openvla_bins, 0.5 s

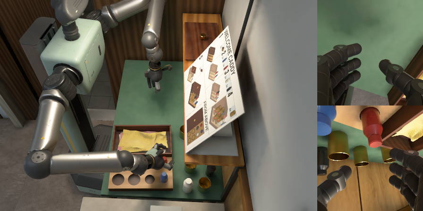R 33 235 1249, 48 4 88, -65 -65 39, 55, tips 0 -37 145, 23 36 147, 0 36 147, -23 36 147. L -18 -97 1471, 0 62 78, 31 74 -59, 26, tips 0 22 145, 23 -21 147, 0 -21 147, -23 -21 146. Base. Camera 2065, 0 -62 -78

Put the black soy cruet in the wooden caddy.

166 126 119 120 164 161 113 128 128 128 128 128 128 128 128 128 128 128 128 128 128 128 128 128 128 53 128 128 128 128 128 128 128 128 128 128 128 128 128 128 128
